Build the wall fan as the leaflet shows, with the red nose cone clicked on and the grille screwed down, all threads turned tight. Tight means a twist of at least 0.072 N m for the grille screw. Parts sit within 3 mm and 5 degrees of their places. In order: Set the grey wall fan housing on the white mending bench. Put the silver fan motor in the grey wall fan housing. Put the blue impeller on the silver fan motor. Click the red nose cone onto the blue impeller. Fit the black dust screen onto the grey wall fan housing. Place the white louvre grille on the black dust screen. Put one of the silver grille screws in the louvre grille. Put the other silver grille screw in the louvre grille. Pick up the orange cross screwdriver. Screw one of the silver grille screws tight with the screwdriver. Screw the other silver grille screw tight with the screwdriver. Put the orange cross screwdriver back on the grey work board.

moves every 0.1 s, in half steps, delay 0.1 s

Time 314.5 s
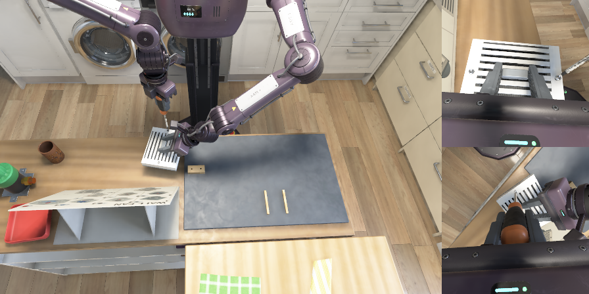C561 R460687394500600500579500438029e396581401 L456723375424564511514500599039e565632393

R500498500
R500502500500488500500 L500506503
R501508501500468500500
R503510503500454500500
R500510503500450500500
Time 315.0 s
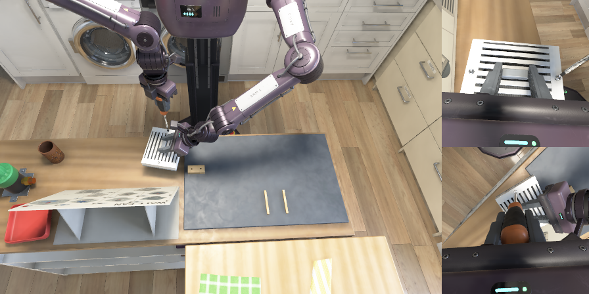C561 R460688393500600500588500452029e397581401 L456723375424564511514500599039e565632393

R499510501500462500500
R500508503500482500500
R501506501500522500500
R501504501500570500500e501510493
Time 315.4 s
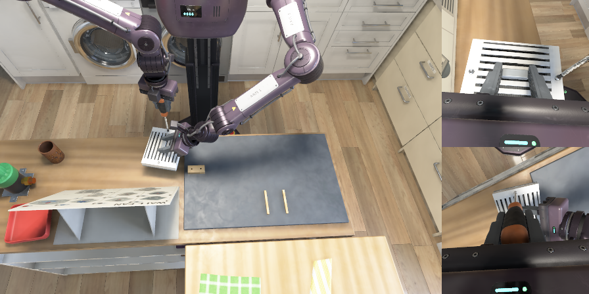C561 R460690393500600500596500473029e397581400 L456723375424564511515500599039e565632393

R501504501499600499500
R501504501499608499500
R501504501499608499500e496516496
R500504500500610500500
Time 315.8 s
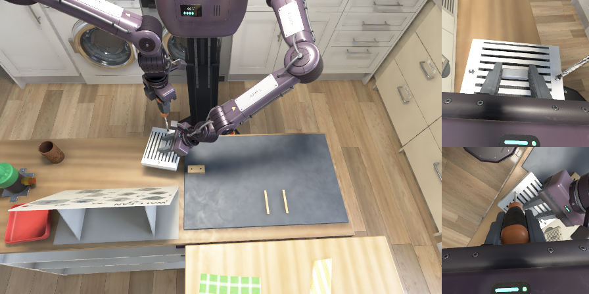C561 R460690393500600500560500420029e397584399 L456723375424564511515500599039e564632393

R500504500501610499500
R500504500499610499500
R500504500500610500500e496514496
R500504500500610500500
